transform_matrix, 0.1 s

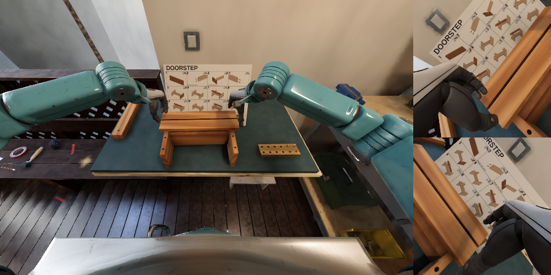R 533 -115 207, 0 0 -100, 96 29 0, 68, tips 15 -10 124, 15 102 125, 6 44 74. L 527 180 210, 0 0 -100, -97 23 0, 42, tips 15 -19 124, 21 -75 126, 4 -76 126. Base. Head 0 52. Camera 114 0 583, 62 0 -78, 0 -100 0
right matrix: -0.292 0.956 0.002 0.533 0.956 0.292 0.001 -0.115 0.000 0.003 -1.000 0.207; gripper: 0.068; thumb: 0.015 -0.010 0.124; index: 0.015 0.102 0.125; middle: 0.006 0.044 0.074
left matrix: -0.230 -0.973 -0.002 0.527 -0.973 0.230 0.000 0.180 0.001 0.002 -1.000 0.210; gripper: 0.042; thumb: 0.015 -0.019 0.124; index: 0.021 -0.075 0.126; middle: 0.004 -0.076 0.126
base: 0.000 0.000 0.000
head: -0.002 0.899

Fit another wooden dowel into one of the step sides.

right matrix: -0.309 0.951 0.002 0.522 0.951 0.309 0.001 -0.149 0.000 0.003 -1.000 0.206; gripper: 0.052; thumb: 0.015 0.003 0.125; index: 0.015 0.090 0.126
left matrix: -0.247 -0.969 -0.002 0.528 -0.969 0.247 0.000 0.211 0.001 0.002 -1.000 0.224; gripper: 0.068; thumb: 0.015 -0.004 0.124; index: 0.021 -0.090 0.125; middle: 0.004 -0.091 0.125
head: 0.000 0.897
